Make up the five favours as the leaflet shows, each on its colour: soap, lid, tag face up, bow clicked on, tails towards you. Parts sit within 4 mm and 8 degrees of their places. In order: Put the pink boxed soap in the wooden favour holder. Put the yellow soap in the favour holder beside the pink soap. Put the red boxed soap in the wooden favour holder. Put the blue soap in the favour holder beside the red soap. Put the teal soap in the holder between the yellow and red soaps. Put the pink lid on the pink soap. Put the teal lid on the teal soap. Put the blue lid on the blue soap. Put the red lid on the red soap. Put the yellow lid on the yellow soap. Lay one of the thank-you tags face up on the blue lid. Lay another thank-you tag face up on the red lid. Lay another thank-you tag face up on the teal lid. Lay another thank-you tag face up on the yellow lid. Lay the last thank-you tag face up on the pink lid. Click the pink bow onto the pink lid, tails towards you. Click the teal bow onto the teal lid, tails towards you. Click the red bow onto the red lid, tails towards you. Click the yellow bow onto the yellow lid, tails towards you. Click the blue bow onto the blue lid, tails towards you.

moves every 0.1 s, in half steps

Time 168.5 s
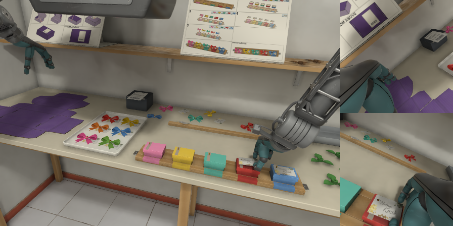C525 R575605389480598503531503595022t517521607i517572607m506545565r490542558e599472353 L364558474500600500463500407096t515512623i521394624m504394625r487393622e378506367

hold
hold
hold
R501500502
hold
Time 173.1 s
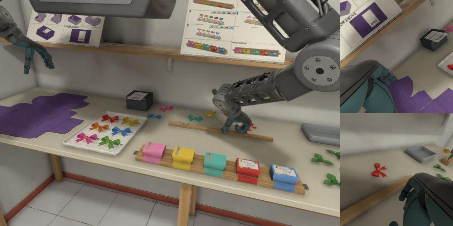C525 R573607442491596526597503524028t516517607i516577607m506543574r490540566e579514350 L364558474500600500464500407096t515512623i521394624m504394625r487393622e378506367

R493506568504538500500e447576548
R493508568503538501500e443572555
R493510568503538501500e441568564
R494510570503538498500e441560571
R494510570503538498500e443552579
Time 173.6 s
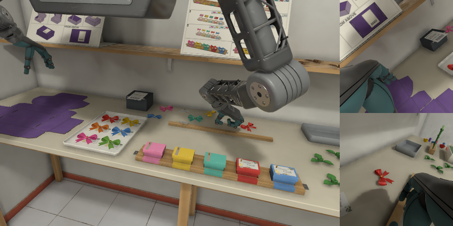C525 R571610463502595530599502486028t516517607i516577607m506543574r490540566e564532365 L364558474500600500464500407096t515512623i521394624m504394625r487393622e378506367

R494512570503538498500
R494512570503538498500
R492514569503538498500
R493514568503536498500
R494514565502534499500
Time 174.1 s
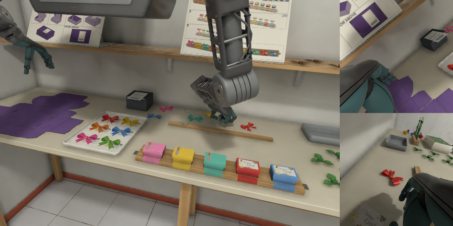C525 R570613481514594530588502453028t516517607i516577607m506543574r490540566e549541390 L364558474500600500464500407096t515512623i521394624m504394625r487393622e378506367

R495512560502532499500
R497508547502526499500
R496506531502518499500
R499504513
hold
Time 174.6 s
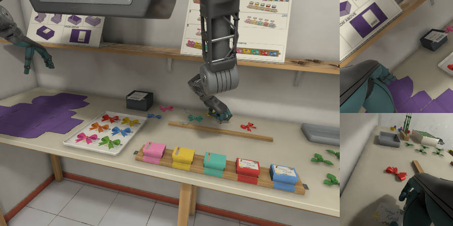C525 R569615490520594528579502439028t516517607i516577607m506543574r490540566e541539407 L364558474500600500463500407096t515512623i521394624m504394625r487393622e378506367

hold
hold
R505504508
R510508515
R507516515
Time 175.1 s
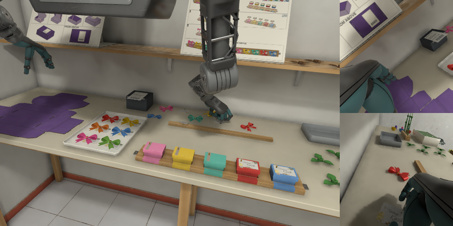C525 R571616492520594528579502439028t516517607i516577607m506543574r490540566e541539409 L364558474500600500463500407096t515512623i521394624m504394625r487393622e378506367

R503524508
R501524502
R502516499
R500508500t499500500
hold
Rt500505500i500496501
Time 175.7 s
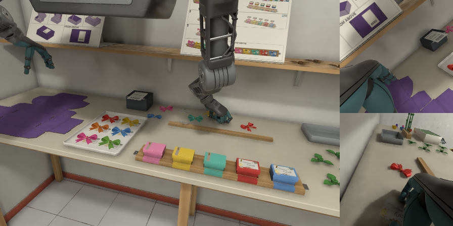C525 R571620493520594528579502439027t516518607i516577607m506543574r490540566e540538412 L364558474500600500463500407096t515512623i521394624m504394625r487393622e378506367

Rt501505500
R501508497i500495501
Ri500496501
Ri500496501
Rt499498500i500499500
Rt499501500i500497500m500500498r500500499
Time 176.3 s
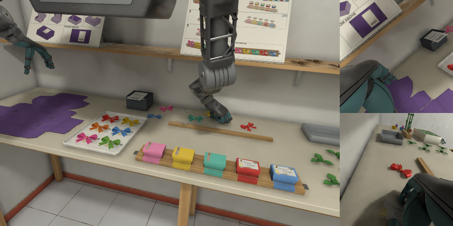C525 R572620492520594528579502439021t517521606i517572607m506543574r490540566e540538413 L365558474500600500463500407096t515512623i521394624m504394625r487393622e378506367

Rt500504499i501495499m500500497r500500497
Rt500505499i501494499m500500497
Rt500506499i501492499m500500497r500500497
Rm500500497r500500497
Rm500500497
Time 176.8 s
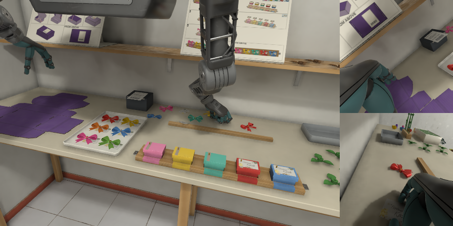C525 R572620493520594528579502439021t517521606i517572607m506544569r490540562e540538413 L365558474500600500463500407096t515512623i521394624m504394625r487393622e378506367

Rm500500497r500500497
hold
R496502500m500500497r500501497
R496494500
R495482496500496500500t500507498m500500497r500501498e513504483
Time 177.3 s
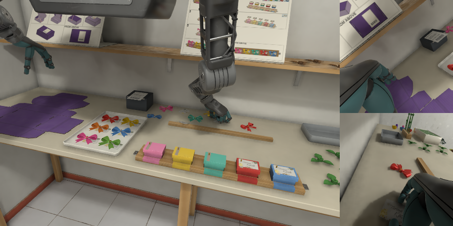C525 R571619493519594528579502439021t517521607i517571608m506544565r490541558e540538412 L364558474500600500464500407096t515512623i521394624m504394625r487393622e378506367

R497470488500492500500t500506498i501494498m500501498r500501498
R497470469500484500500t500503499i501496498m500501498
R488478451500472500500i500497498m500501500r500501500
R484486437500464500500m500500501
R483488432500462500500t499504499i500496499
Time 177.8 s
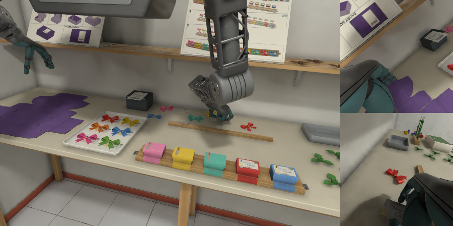C525 R568613481513594532591502458022t517521607i517572607m506545564r490542557e547541394 L364558474500600500463500407096t515512623i521394624m504394625r487393622e378506367

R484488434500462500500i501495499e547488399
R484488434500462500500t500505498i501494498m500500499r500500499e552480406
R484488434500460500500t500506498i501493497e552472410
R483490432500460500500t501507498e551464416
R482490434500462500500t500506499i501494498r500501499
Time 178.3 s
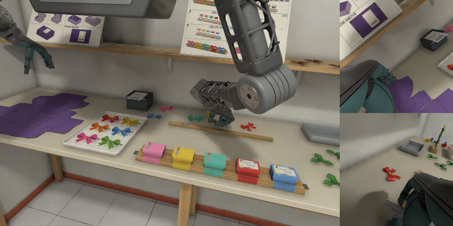C525 R563609464501594534600502493015t517525606i518567606m506544563r490543556e560535369 L364558474500600500463500407096t515512623i521394624m504394625r487393622e378506367

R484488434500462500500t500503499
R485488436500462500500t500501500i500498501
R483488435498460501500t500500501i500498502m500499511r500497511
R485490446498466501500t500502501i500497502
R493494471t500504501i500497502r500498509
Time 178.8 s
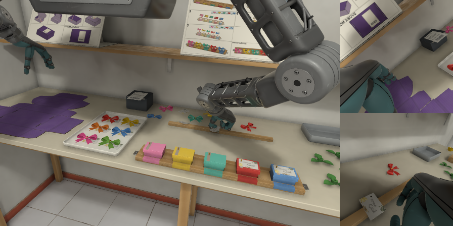C525 R559606448490594532597502526010t517528606i518563608m506543573r490540565e572521352 L364558474500600500463500407096t515512623i521394624m504394625r487393622e378506367

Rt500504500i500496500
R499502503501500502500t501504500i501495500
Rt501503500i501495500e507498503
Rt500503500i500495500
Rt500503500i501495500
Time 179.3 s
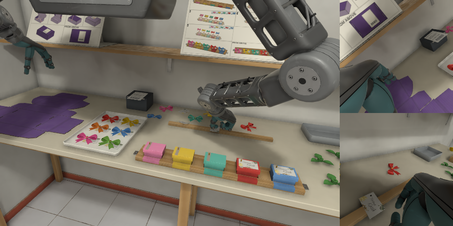C525 R559606448489594533597502526002t518533607i518557608m506543574r490540566e574520352 L364558474500600500463500407096t515512623i521394624m504394625r487393622e378506367

Rt499500500i501495500
Rt500498500i500502500
Rt499486501i497520499
Rt498484500i497523499
Rt499489499
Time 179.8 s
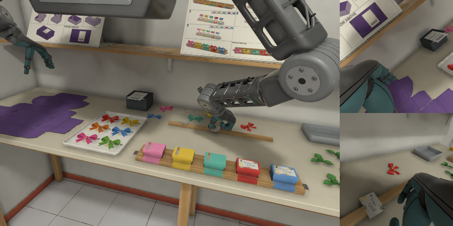C525 R559606448489594533597502526022t516521607i517573608m506543574r490540566e574520352 L364558474500600500463500407096t515512623i521394624m504394625r487393622e378506367

Rt499493499
Rt500497500
hold
R500498500
R500494500
R500494500
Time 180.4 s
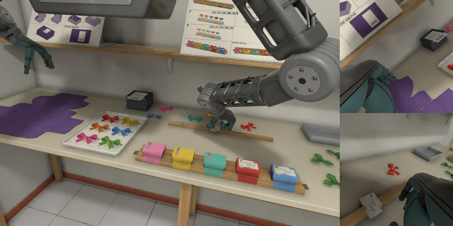C525 R559606448489594533597502526028t516517607i516577607m506543574r490540566e574520352 L364558474500600500463500407096t515512623i521394624m504394625r487393622e378506367

hold
hold
R499502510497512499500
R499504522494526499500
R495508529494534499500
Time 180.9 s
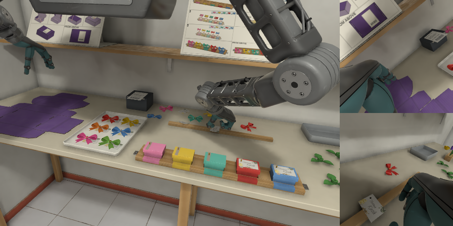C525 R559606450492594532599503517028t516517607i516577607m506543574r490540566e570524354 L364558474500600500464500407096t515512623i521394624m504394625r487393622e378506367

R497510528493534500500
R498510527493532500500
R498512527493532500500
R497514528493534500500e457538551
R497514528493534500500
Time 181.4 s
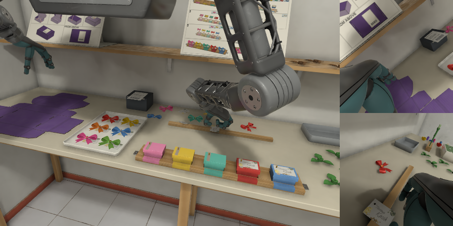C525 R558609457501596527599503486028t516517607i516577607m506543574r490540566e558535365 L364558474500600500464500407096t515512623i521394624m504394625r487393622e378506367

R499512524493528500500
R497512518494522502500
hold
R499502503500504500500
hold
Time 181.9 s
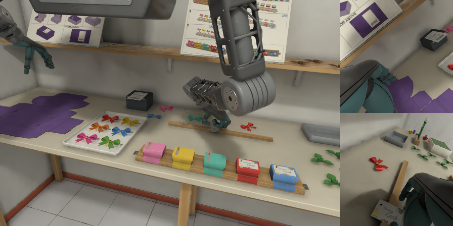C525 R558612461504597522595503470028t516517607i516577607m506543574r490540566e551540373 L364558474500600500463500407096t515512623i521394624m504394625r487393622e378506367

hold
R503506508
R506512513
R506518513
R503524508
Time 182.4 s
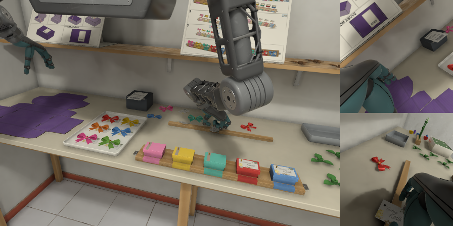C525 R559614463505597522595502470028t516517607i516577607m506543574r490540566e551540375 L364558474500600500464500407096t515512623i521394624m504394625r487393622e378506367

R500522500
R500516500
hold
Rt501505500i500496501
R501510497
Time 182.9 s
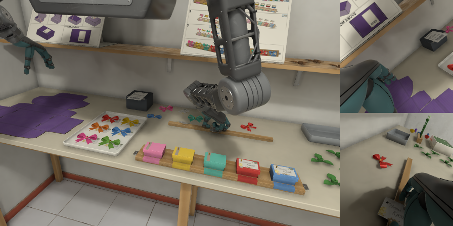C525 R559616463504597523595503470027t516517606i516576607m506543574r490540566e550540376 L364558474500600500463500407096t515512623i521394624m504394625r487393622e378506367

Ri500496501
Rt500504500i500496501
Ri500496501
Rt500502500i500496501
Rt500498500i500499500
Rt500501500i501497500m500500498r500500498
Rt500505499i501495499m500500497r500500497
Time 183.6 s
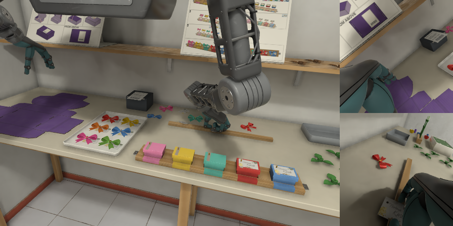C525 R559617463505597523595502470022t517521606i517572606m506544573r490540565e550540376 L365558474500600500463500407096t515512623i521394624m504394625r487393622e378506367

Ri501494499
Rt500506499i501493499m500500497r500500497
Rm500500497r500500497
Rm500500497
Rm500500497r500500497
hold
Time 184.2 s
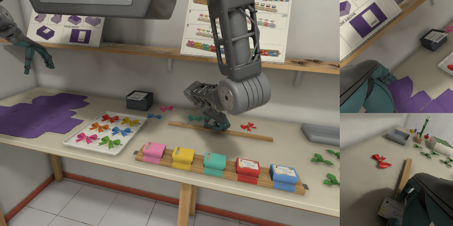C525 R559617463505597523595502470021t517522606i517572607m506544569r490540561e550540376 L365558474500600500463500407096t515512623i521394624m504394625r487393622e378506367

Rm500500497r500501497
R497506499
R497500499m500500497r500501498
R496490498
R496476493500496500500m500501498r500501499
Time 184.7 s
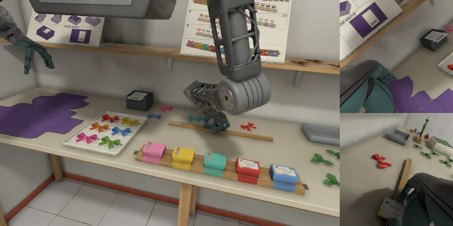C525 R559616463505597522595502470021t517522606i517572607m506544565r490542557e550540376 L364558474500600500464500407096t515512623i521394624m504394625r487393622e378506367

R498468485499490498500t499504499i500495499r500501499e523488476
R497474469499478498500t500502499i500497499e537478458
R493482455500468500500m500500501r500500501
R491488444498464501500t500502499m500500502
R491488444500464500500r500500502
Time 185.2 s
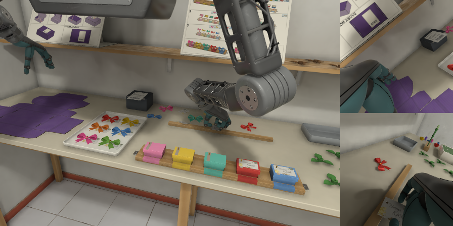C525 R557610454500597522600502491021t517522606i517572608m506544564r490542557e559534364 L364558474500600500463500407096t515512623i521394624m504394625r487393622e378506367

R491488449500462500500
R491490452500464500500
R495494470500478500500
R496498490
hold
